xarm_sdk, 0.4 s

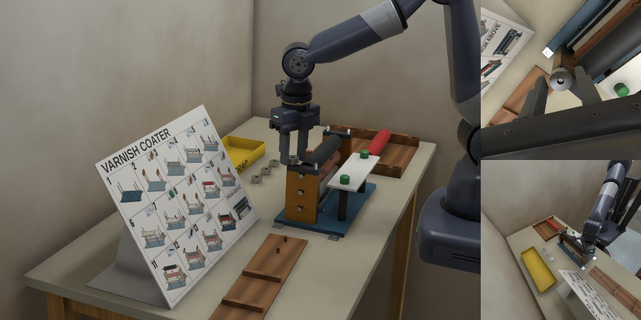R 461 148 163, 0 1 -100, -48 -88 -1, 40. Base. Camera 14 1480 705, 37 -85 -37, -92 -40 2
arm.set_servo_cartesian([460.9, 147.7, 163.4, -179.5, 0.0, -28.9])
arm.set_gripper_position(309)
base.move(0.0, 0.0, 0.0)

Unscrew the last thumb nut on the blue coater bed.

arm.set_servo_cartesian([460.9, 147.4, 163.1, -179.7, 0.4, -84.3])
base.move(-0.1, 0.2, 0.0)
